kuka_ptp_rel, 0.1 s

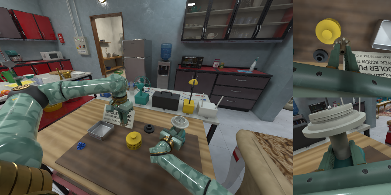R joints 69 -21 -97 49 4 -97 -46, 624 135 95, 99 -10 -6, -10 -99 0, 33. L joints 119 76 -105 113 131 -110 78, 438 385 172, 1 -1 -100, -9 100 -1, 13. Torso joints 266. Base. Head 35 28. Camera 171 52 529, 73 50 -47, 57 -82 0

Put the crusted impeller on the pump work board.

R: GRIP(23.1)
L: PTP_REL {A1 -2.36, A2 2.35, A3 -0.45, A4 0.57, A5 -3.35, A6 2.85, A7 -3.05}
L: GRIP(0.0)
